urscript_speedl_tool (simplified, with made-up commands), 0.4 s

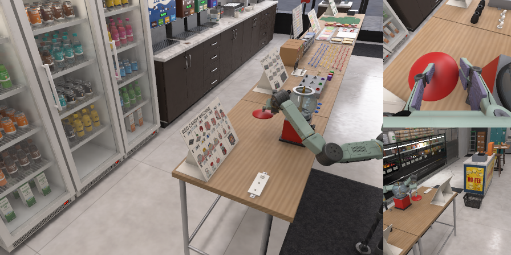R 443 825 1497, 2 69 73, 99 6 -8, 55. Base. Camera 998, -2 53 85, 100 3 0

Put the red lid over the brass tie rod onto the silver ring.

speedl(in_tool([0.202, -0.019, -0.100, 0.36, -0.21, -0.41]), a=5)
rq_move(163)
set_base([0.000, 0.000, 0.000])
